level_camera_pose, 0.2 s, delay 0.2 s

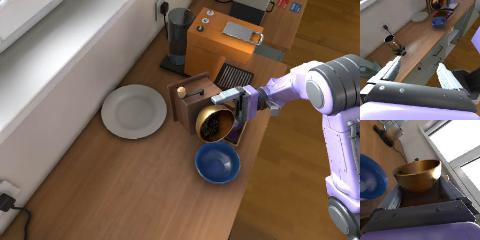R 144 638 411, -91 2 -40, -16 -93 32, 93. L 204 520 -273, -38 55 74, 90 39 17, 94. Camera 1689, 5 85 52, 100 -6 0
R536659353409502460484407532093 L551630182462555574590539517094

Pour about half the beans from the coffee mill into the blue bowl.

R537659352408501460486406530084 L551630181462555575590539517094
